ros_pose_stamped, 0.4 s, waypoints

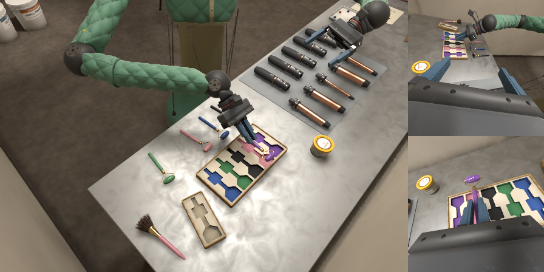R 841 169 92, 63 54 -56, 66 -76 0, 11. L 597 403 244, 40 -83 -39, -89 -45 4, 110. Camera 1362 14 835, -58 0 -81, 0 100 0
right_pose: {position: {x: 0.8411, y: 0.1691, z: 0.0918}, orientation: {x: -0.828, y: -0.310, z: -0.438, w: 0.161}}
right_gripper: {position: 0.0106}
left_pose: {position: {x: 0.5970, y: 0.4025, z: 0.2441}, orientation: {x: 0.715, y: -0.430, z: 0.460, w: 0.302}}
left_gripper: {position: 0.1100}

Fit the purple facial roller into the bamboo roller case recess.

right_pose: {position: {x: 0.7874, y: 0.2114, z: 0.0680}, orientation: {x: -0.818, y: -0.335, z: -0.433, w: 0.176}}
right_gripper: {position: 0.0000}
left_pose: {position: {x: 0.5971, y: 0.4025, z: 0.2439}, orientation: {x: 0.715, y: -0.431, z: 0.461, w: 0.301}}
